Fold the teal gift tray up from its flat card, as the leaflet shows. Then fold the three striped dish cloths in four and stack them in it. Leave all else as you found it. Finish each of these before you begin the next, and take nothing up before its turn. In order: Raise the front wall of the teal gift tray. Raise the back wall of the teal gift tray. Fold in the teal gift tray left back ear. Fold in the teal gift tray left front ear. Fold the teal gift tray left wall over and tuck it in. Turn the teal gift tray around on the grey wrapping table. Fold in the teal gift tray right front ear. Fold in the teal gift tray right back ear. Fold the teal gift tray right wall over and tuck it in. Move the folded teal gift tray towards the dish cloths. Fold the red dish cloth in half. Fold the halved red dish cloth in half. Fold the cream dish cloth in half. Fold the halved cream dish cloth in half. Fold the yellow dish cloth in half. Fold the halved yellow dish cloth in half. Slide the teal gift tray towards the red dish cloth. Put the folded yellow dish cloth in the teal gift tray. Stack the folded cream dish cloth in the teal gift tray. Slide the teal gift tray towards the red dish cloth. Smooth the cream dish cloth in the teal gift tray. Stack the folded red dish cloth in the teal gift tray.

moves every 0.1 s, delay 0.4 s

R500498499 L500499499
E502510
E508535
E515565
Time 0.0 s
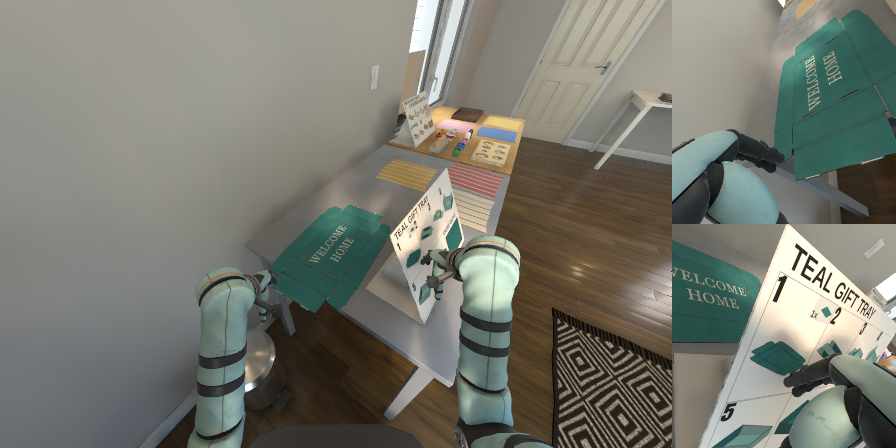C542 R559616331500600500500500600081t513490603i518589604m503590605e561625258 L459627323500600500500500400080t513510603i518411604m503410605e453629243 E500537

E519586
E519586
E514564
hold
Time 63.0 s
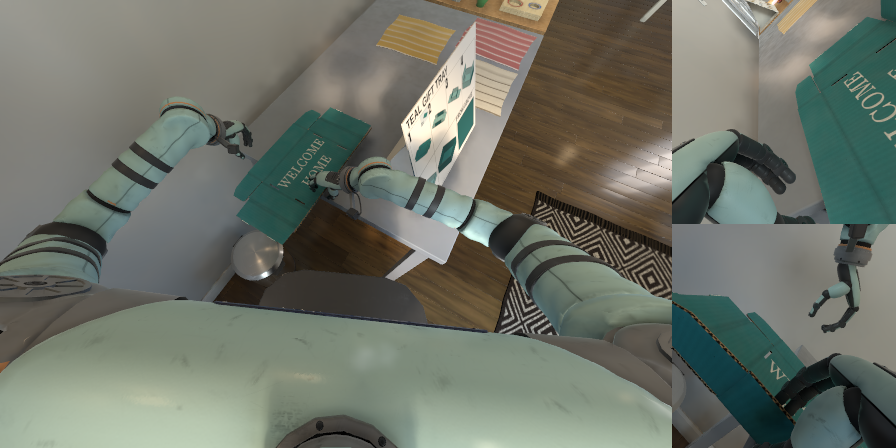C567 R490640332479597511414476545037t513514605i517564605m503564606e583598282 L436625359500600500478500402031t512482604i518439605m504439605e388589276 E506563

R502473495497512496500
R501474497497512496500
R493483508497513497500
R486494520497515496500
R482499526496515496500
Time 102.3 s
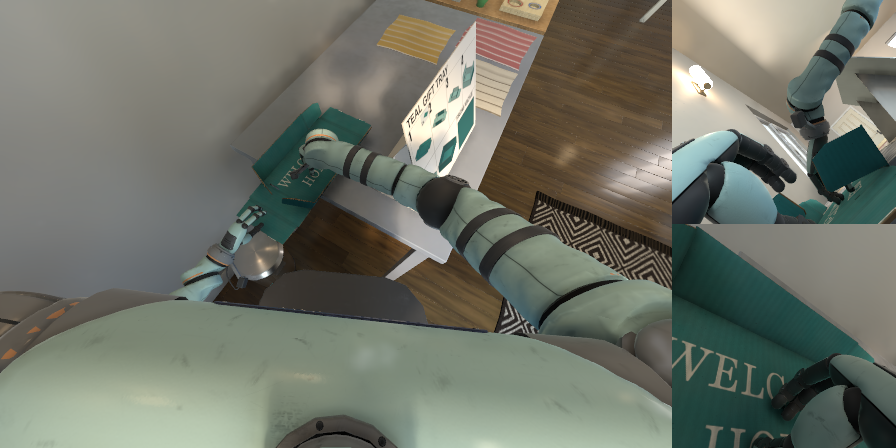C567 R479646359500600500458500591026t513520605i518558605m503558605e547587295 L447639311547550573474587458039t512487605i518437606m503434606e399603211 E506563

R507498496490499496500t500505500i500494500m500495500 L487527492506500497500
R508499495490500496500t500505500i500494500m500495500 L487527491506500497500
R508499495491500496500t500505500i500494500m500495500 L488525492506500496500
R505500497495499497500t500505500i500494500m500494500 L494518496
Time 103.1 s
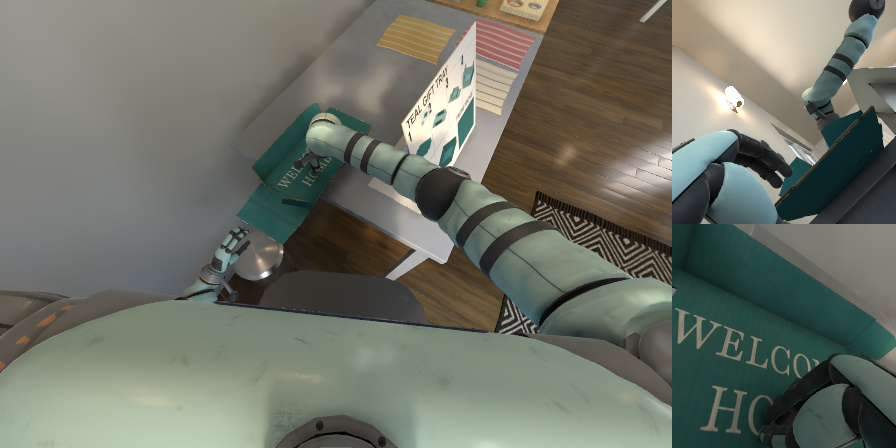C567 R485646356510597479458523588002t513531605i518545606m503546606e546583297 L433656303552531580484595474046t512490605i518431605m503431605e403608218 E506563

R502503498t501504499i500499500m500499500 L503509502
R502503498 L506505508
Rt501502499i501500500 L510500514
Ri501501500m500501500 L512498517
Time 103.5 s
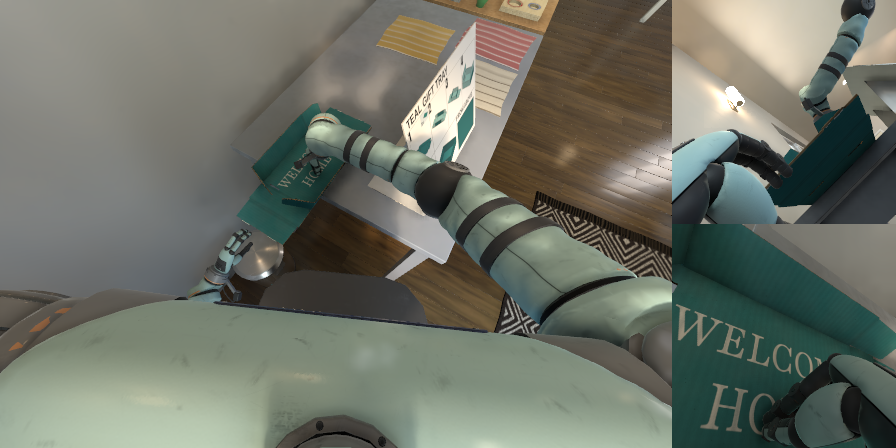C567 R485647356510597479458523588000t512535605i517541605m503541605e545581298 L433661304552531580483595474046t512490605i518431605m503431605e405611223 E506563

Rt501503499m500501500 L511499516
L507499509
L502498502
Rt501504499
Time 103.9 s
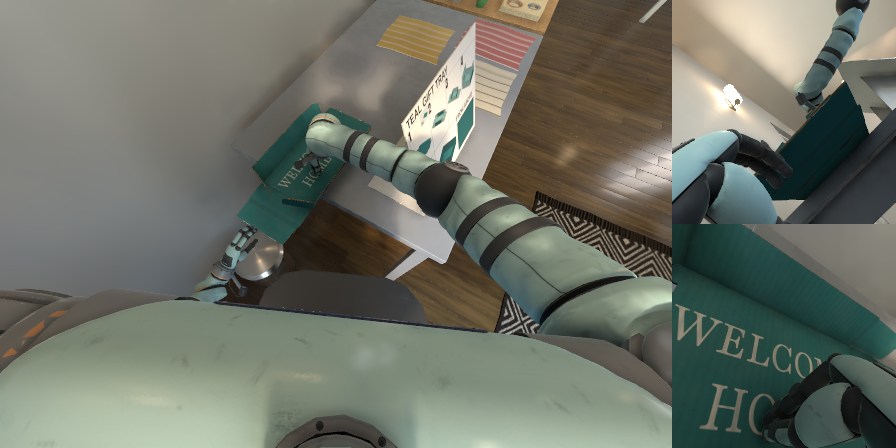C567 R485647356510597479458523588000t511533605i518540605m503540605e545581298 L436664309552531580483595474046t512490605i518431605m503431605e407613227 E506563

hold
hold
hold
hold
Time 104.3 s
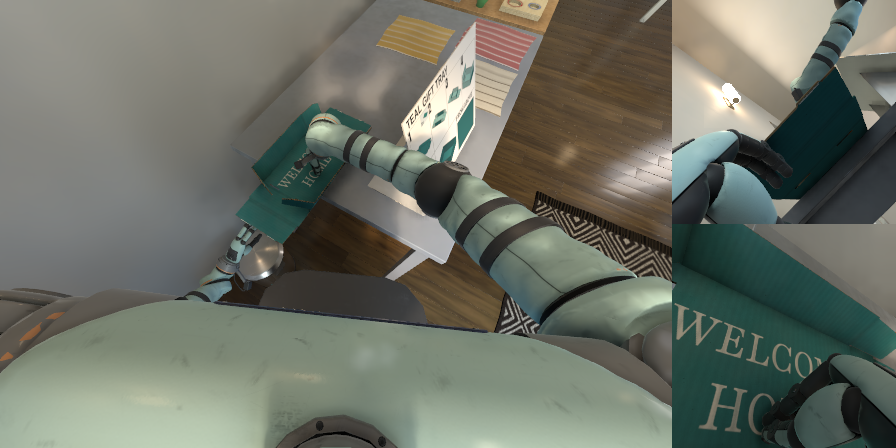C567 R485647356510597479458523588000t511533605i518539604m503541605e545581298 L439664312552531580483595474046t512490605i518431605m503431605e409615230 E506563

L501498498
hold
hold
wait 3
Rt501503499i500503501
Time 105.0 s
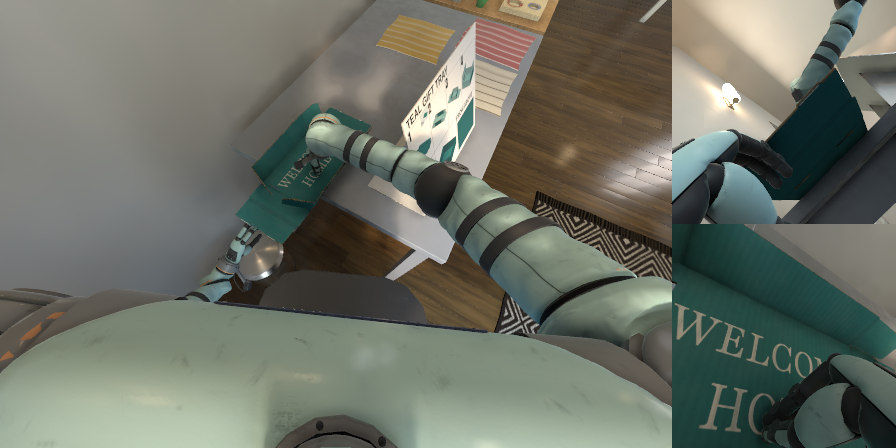C567 R485647356510597479458523588000t511533605i518539605m503541605e545581298 L439664312552531580483595474046t512490605i518431605m503431605e409615229 E506563

R501503498
R501504497
R502505497t501505498i501502500m500500501
R502506497m501500500
Rm501500500
Rm500501500
hold
Rm499500500
hold
Rt501505498
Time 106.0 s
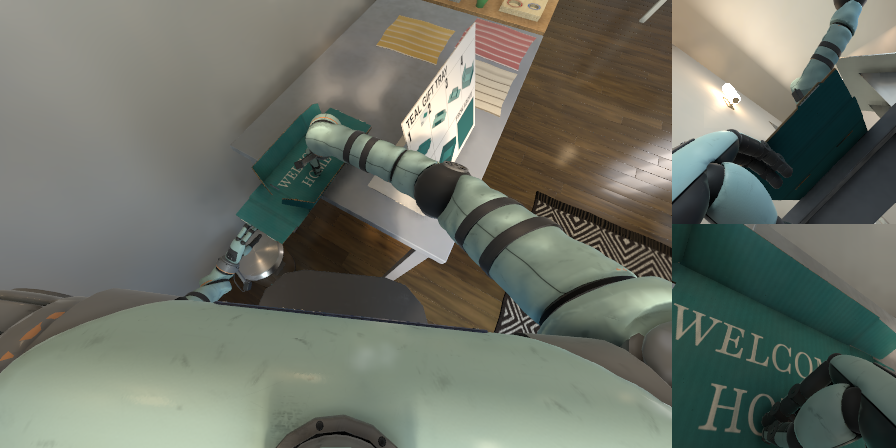C567 R485647357510597479458523588000t511532605i518538604m503540604e545581298 L439664312552531580483595474046t512490605i518431605m503431605e409615229 E506563

hold
Rt500505498
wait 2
Ri501504501 L500495499501500500500
Ri501504501 L499490498
Ri501504501 L499489497501499500500
Ri501504501 L500488497502499499500
Rt501504499i501504501 L500486498
Ri501504501 L501484500501500499500
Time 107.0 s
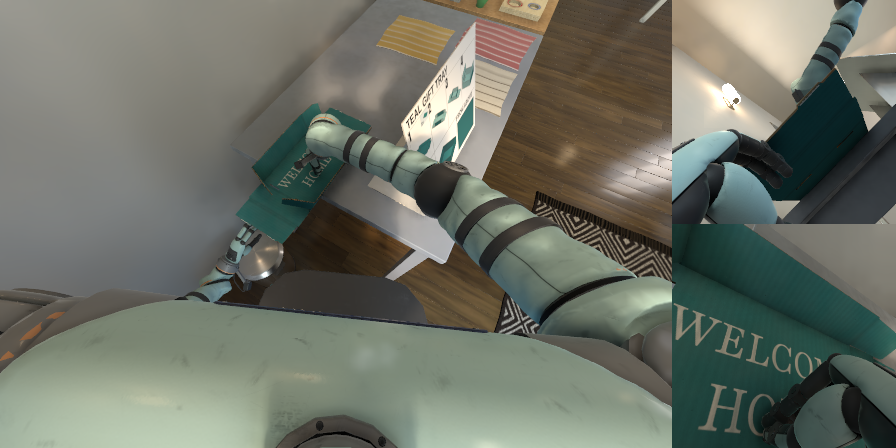C567 R485647356510597479458523588000t511532604i518538604m503540604e545581298 L438662312552531580483595474046t512490605i518431605m503431605e408614228 E506563

Ri501504501 L501483501
Ri501504501 L501482500501500499500
Ri501504501 L502483501m500499500
L503485503
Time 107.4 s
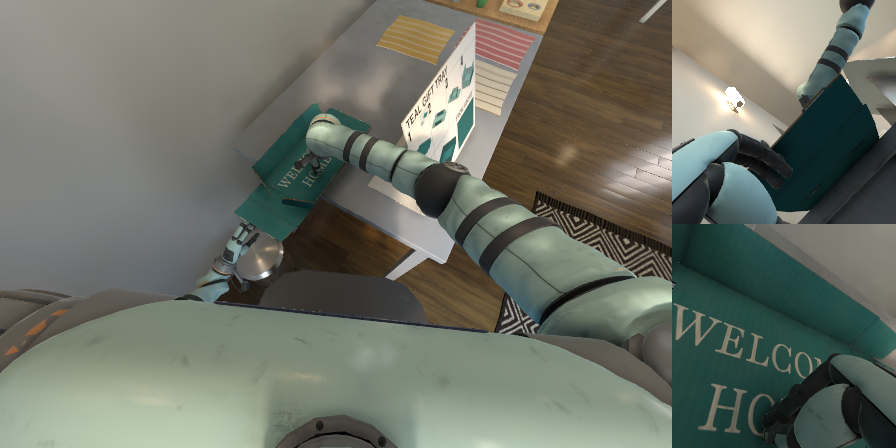C567 R485647357510597479458523588000t511532604i518538604m503540604e545581298 L438658311551529581484596475046t512490605i518431605m503432605e407613225 E506563

L503486504500500501500m500498500
L503486503
L503485503
L504485504500500500500m500497501
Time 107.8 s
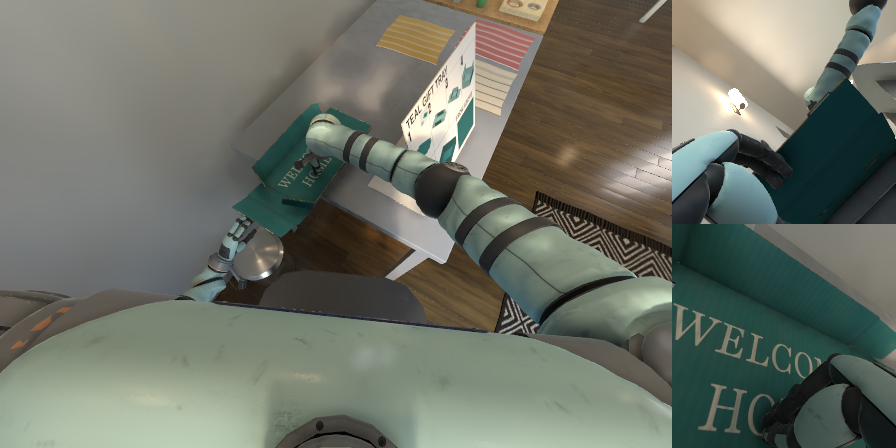C567 R485647357510597479458523588000t511532604i518538604m503540604e545581298 L438650312551528581485596476046t512491605i518431605m503432605e404610221 E506563

L505486506499500501500
L506487507498500501500
Ri502505501 L506488507498500501500
Rt500504499i502505501 L506488507
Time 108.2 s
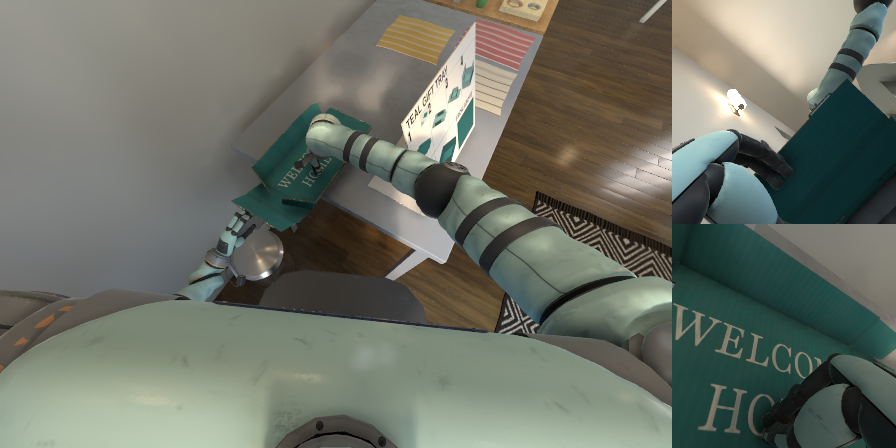C567 R485647357510597479458523588000t511532604i518538604m503540604e545581298 L439645314551529581484596476046t512491605i518431605m503432605e402609219 E506563

Ri502505501 L506487508499500501500
Rt500504498i501505501 L506487508498500502500m501499499
Ri501505501 L506489508498500502500
Ri501505501 L506491508498500501500
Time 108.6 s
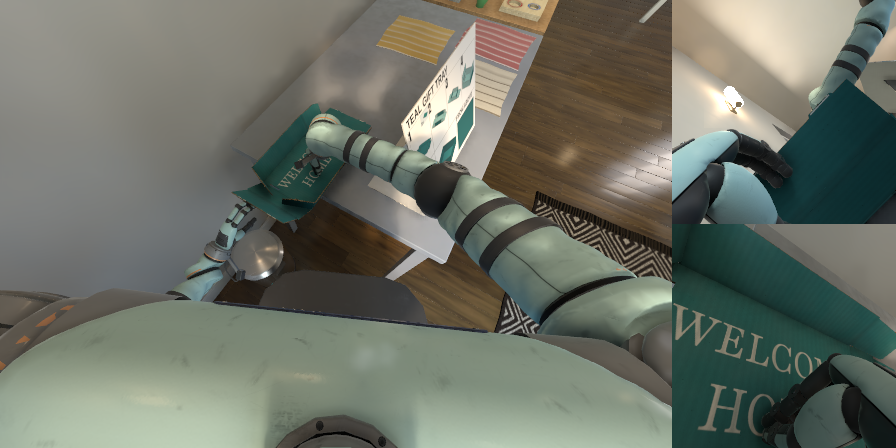C567 R485647357510597479458523588000t511532604i518538604m503540604e545581298 L441640316551532580483595473047t512491605i518431605m503431606e401608219 E506563

Ri501505501 L507492508498500501500
L507493509498500501500m500499500
L507492509498501502500
L507492509
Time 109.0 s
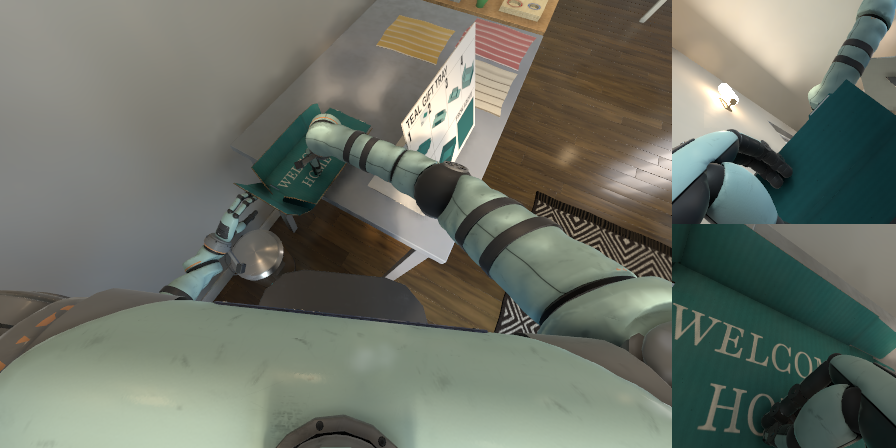C567 R485647357510597479458523588000t510532604i518538604m503540604e545581298 L444635321550535579481594470047t512491605i518431605m504431605e400607219 E506563

L508493511498500502500
Ri502505501 L509494512496500502500m499499501
Ri502505501 L509494513496500503500
L509495513496500503500
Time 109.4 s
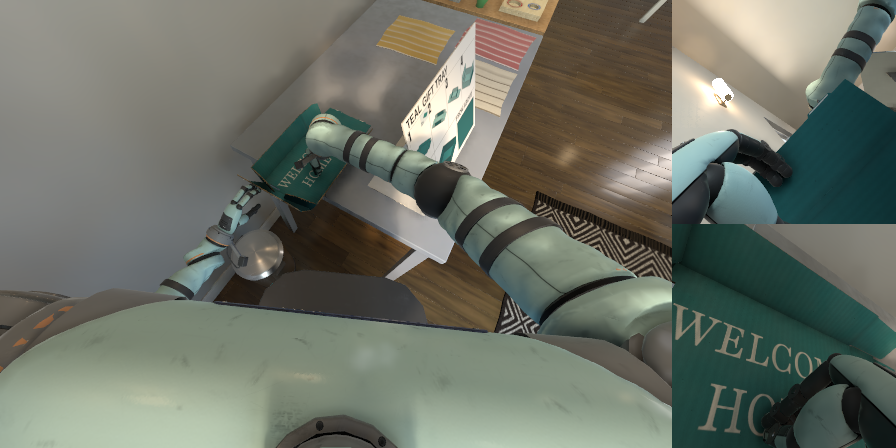C567 R485647357510597479458523588000t510532604i518538604m503540604e545581298 L447632325550538578479592468047t512491605i518432605m504431605e399607222 E506563

Ri501505501 L509496512496500502500m500500501
Ri501505501 L509497512496500503500
Ri501505501 L509498512496500503500
L508498511497500502500
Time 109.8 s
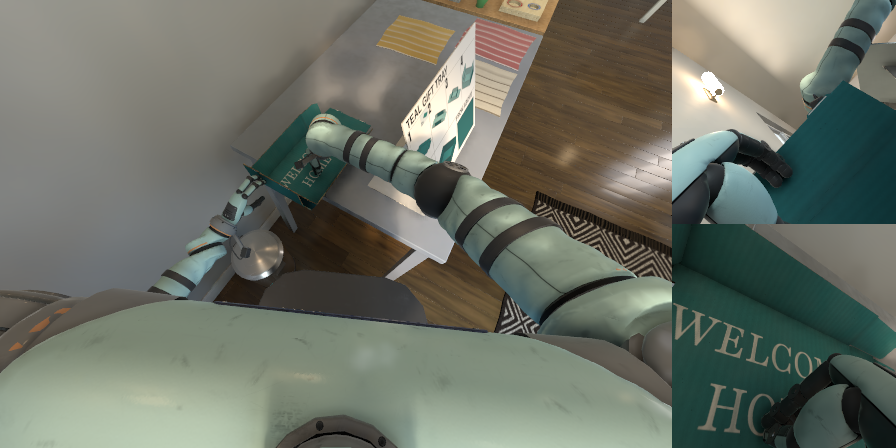C567 R485647357510597479458523588000t510532604i518538604m503540604e545581298 L450630330548544576476590463047t512491605i518432605m503431605e399608226 E506563

L505498506498500501500
L502499502499500501500m500499500
hold
Lm500499499
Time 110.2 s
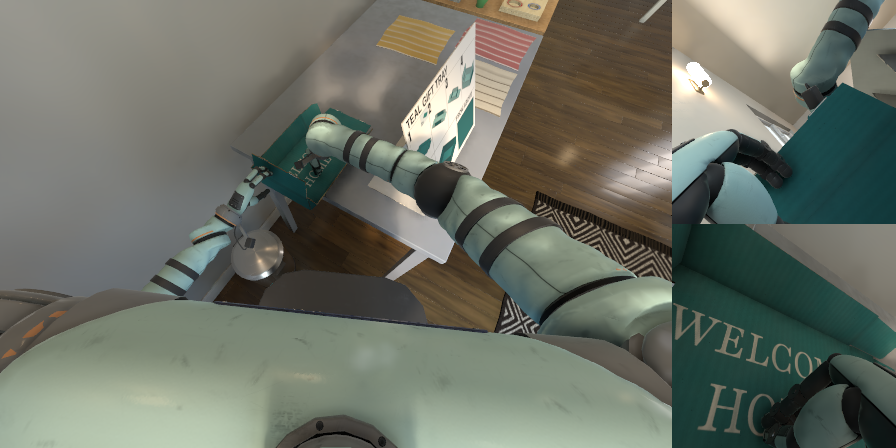C567 R485647356510597479458523588000t510532604i518538604m503540604e545581298 L453630335547549573473587458047t512491605i518431605m503431606e398609230 E506563

hold
hold
L503497501t500505500i500494500m500494500
Ri502505501 L504495503499500501500t500508500i500489500m500491500
L504495504498500501500i500487500
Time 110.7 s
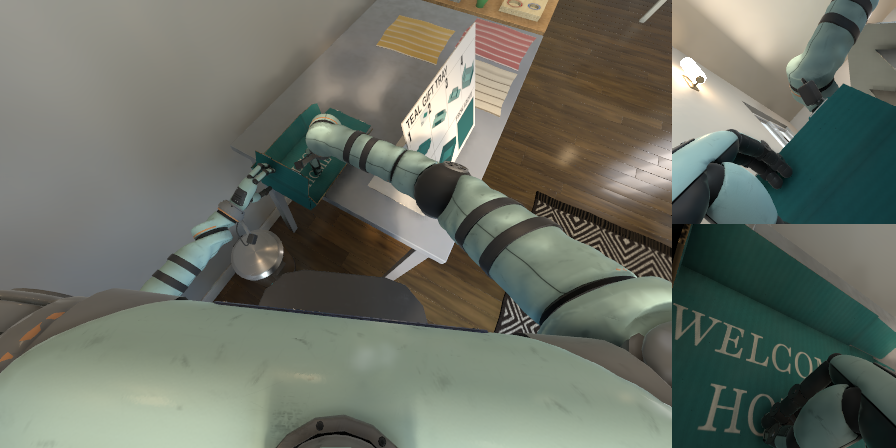C567 R485647356510597479458523588000t510532604i518538604m503540604e545581298 L454630337546551573472586457046t512491605i518432605m503431605e398609232 E506563

L504495504t500501500i499493500m500497501
Ri501506501 L505497505496500502500t500503500i499492500m500495501
Ri501506501 L506499507494500504500i499495500
Ri501506501 L506499508493500504500i500501500m500494500
Ri502505501 L506500507493500505500t501502500m500494500
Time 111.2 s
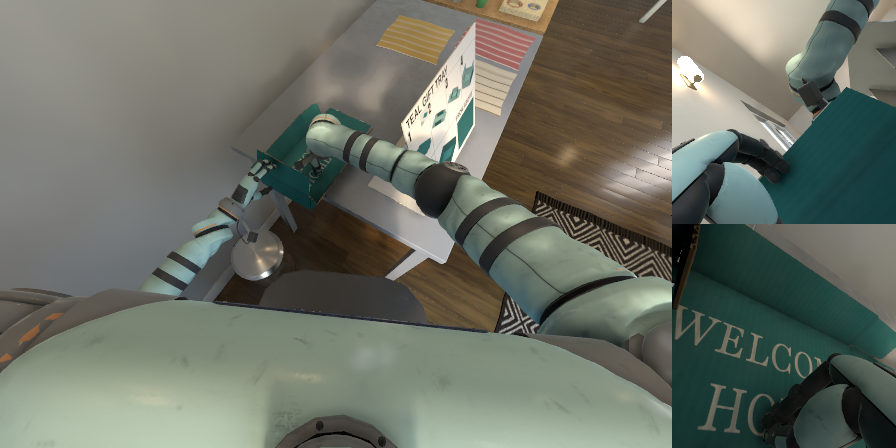C567 R485647356510597479458523588000t510532604i518537604m503540604e545581298 L455629338546553572472585456060t512497605i518423605m503424605e398609233 E506563

Ri502505501 L505501506493500505500
L504501505493500505500
Ri501506501 L504502505492500505500
Ri501506501 L504502504492500505500t500499500i500501500m500501500
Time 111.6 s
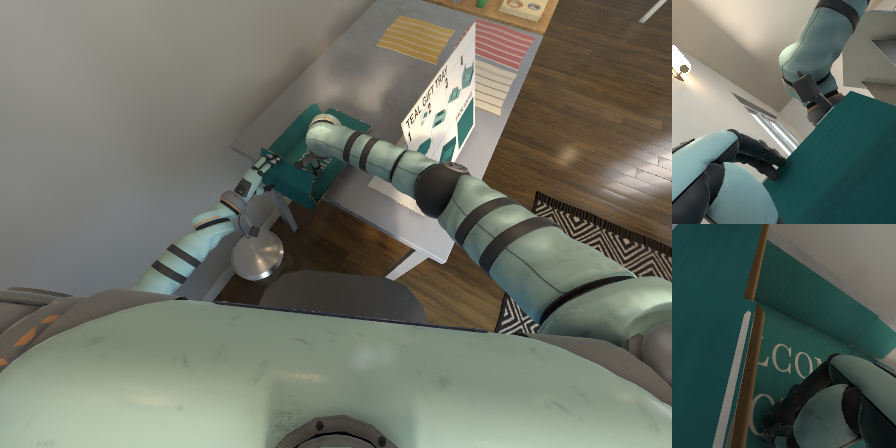C567 R485647356510597479458523588000t510532604i518538604m503540604e545581298 L457629341543560568468580450068t512499605i517417605m503421605e396608237 E506563

R502506497i501506501 L503502503493500505500t500497500i500502500
R502506497i502506501 L503502503492500505500t500488501i500507501m500504500
Ri502506501 L502502503491500505500t500479500i500513501m500508500
Ri502506501 L502502502491500506500t500483499m500509500
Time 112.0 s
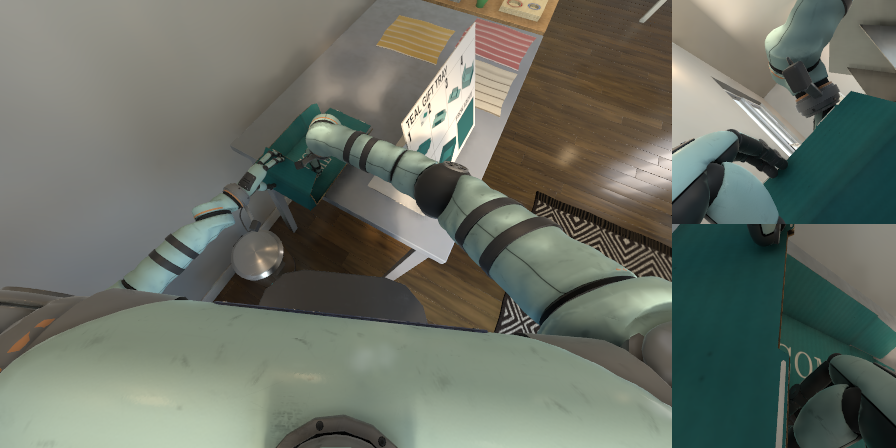C567 R485647356510597479458523588000t510532604i518537604m503540604e545581298 L458630343538570561463572441069t513501605i517420605m503417605e393606243 E506563

Ri501506501 L503502503490500507500t500491499i500509500m500505500
Ri501506501 L503503503489501507500t500498499i500505499m500503500
Ri501506501 L502502502493501505500
Ri502506501 L502501501497500502500t500498499i500506499m500504500
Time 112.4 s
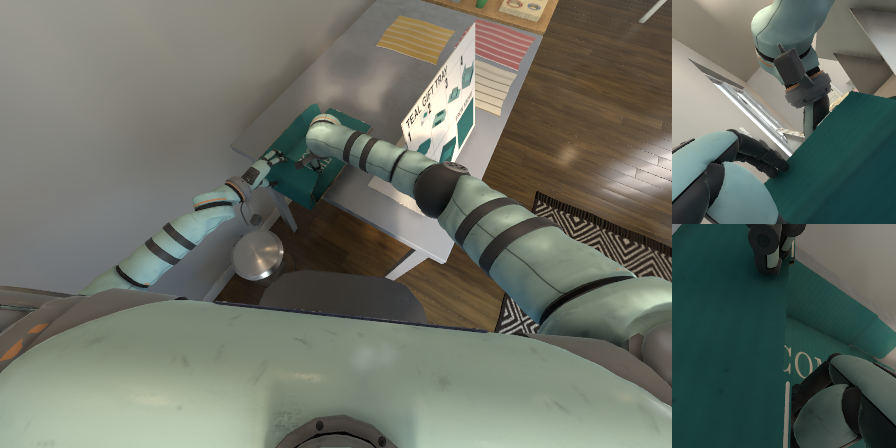C567 R485647357510597479458523588000t510532604i518537604m503540604e545581298 L459631344533579552458562433057t513492605i517424606m503420605e390603249 E506563

Ri502506501 Lt500498500
Ri502506501 L501502500t500499500
Ri502506501
Ri502506501 Li500503500
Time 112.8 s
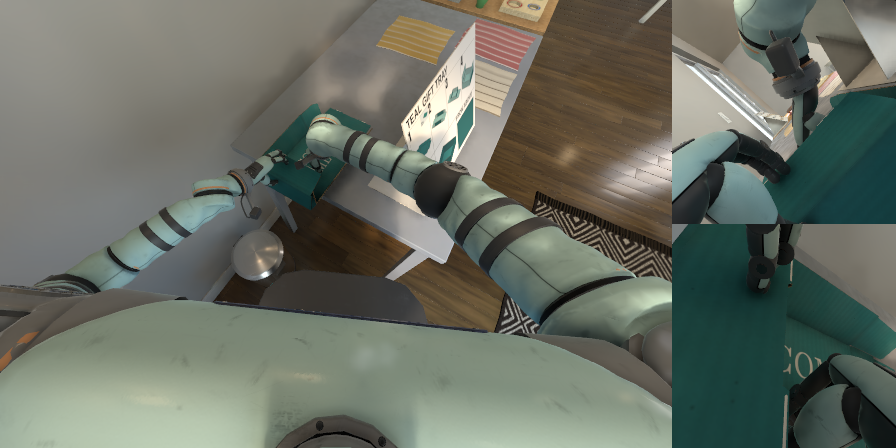C567 R485647357510597479458523588000t510532604i518537604m503539604e545581298 L459632345526587542453549427049t513488605i517427605m503425605e387598256 E506563

Ri502506501 Li500504500
Ri501506501 L500503499497500502500t500494499i500506500m500505500
Ri501506501 L499504498495500503500
Ri501506501 L498505498496500502500
Ri502506501 L498505497497500502500i500507500m501506500
Ri502506501 L498505497t500498500
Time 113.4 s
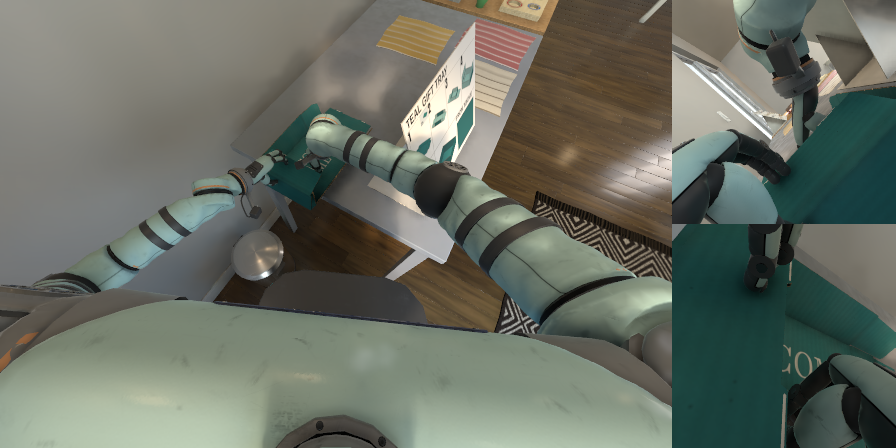C567 R485647357510597479458523588000t510532604i518537604m503540604e545581298 L459632345526588541453548426049t513489604i517429605m503426605e387598257 E506563

Ri502506501 L499505497t500502500i500505500m500505500
Ri502506501 Lt500508501i500502500
Ri502506501 L500504499m500506500
Li501503500m500507500
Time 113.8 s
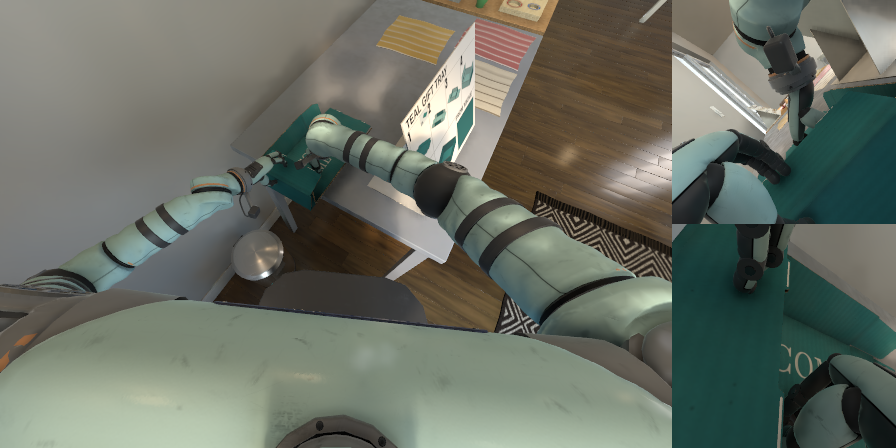C567 R485647357510597479458523588000t510532604i518537604m503539604e544581298 L458633343523590537452544424043t513483604i517429605m504427605e385596258 E506563

Ri501506501 Lt500502500m500508500
Ri501506501 L501499500500500500500i501504500m500509500
Ri501506501 Lm500510500
Ri502506501 Lm500509500
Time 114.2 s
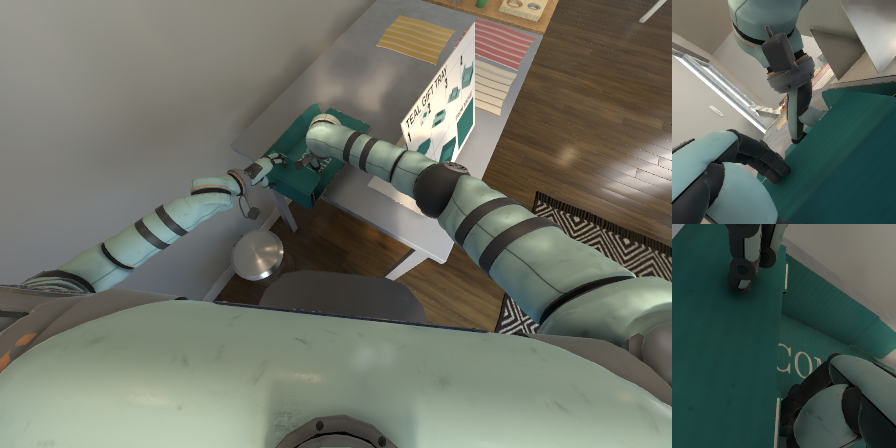C567 R485647357510597479458523588000t510532604i518537604m503539604e544581298 L458633343523590537452544424050t513490604i517428605m503426605e385596257 E506563

Ri502506501 Li499500500m500508500
Ri502506501 Li500499500m500508500
Ri502506501 Li500499500
Ri502506501 L500502499498500501500m500508499
Ri502506501 L500504500495500502500
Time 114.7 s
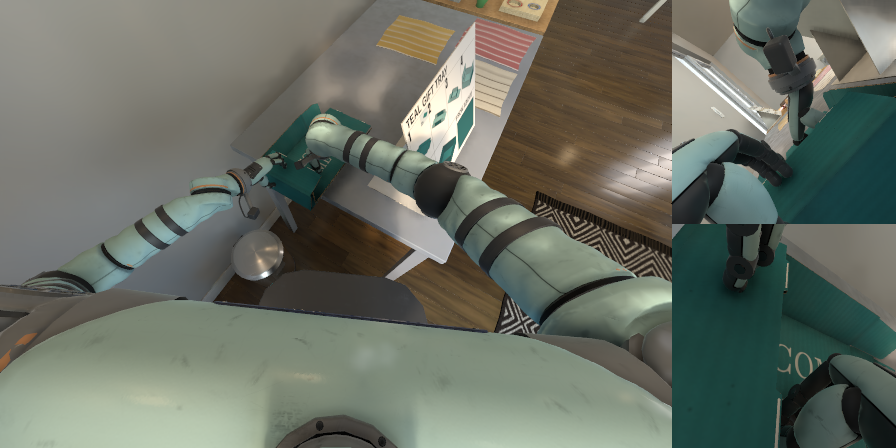C567 R485647356510597479458523588000t510532604i518537604m503539604e545581298 L458633343524589538452545425047t513491604i518432605m503430606e385596257 E506563

Ri502506501 L500505500494500503500m500509499
L500507500494500504500t500499500i500501500m500507499
Ri501506501 L500509499494500503500t500497500i500502500m500503500
Ri501506501 L499511498494500503500t500490499i500507500m500505500
Ri501506501 L499511498494500503500t501482498i500513499m500508500
